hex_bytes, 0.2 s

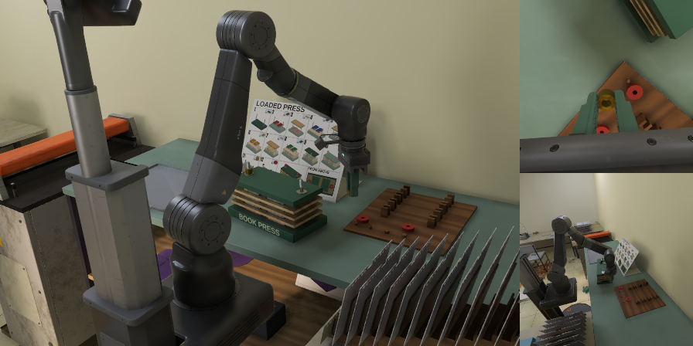R 214 615 1310, 0 100 -1, -15 1 99, 20. Base. Camera 760, -3 39 92, 100 7 0

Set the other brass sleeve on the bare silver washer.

9D7922722800800800FFF800800800
